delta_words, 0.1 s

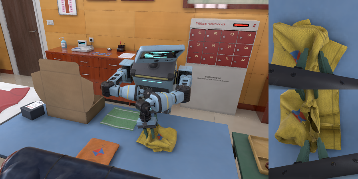R 145 738 1073, 18 82 -55, -94 30 14, 21. L 106 734 937, 25 96 -9, -92 26 30, 28. Base. Camera 1536, 0 41 91, 100 -1 0

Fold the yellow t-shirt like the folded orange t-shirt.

R left 8 up 1 away 1 tipaway 0 open 10 L left 7 up 1 away 3 tipaway 0 open 2 B500500500
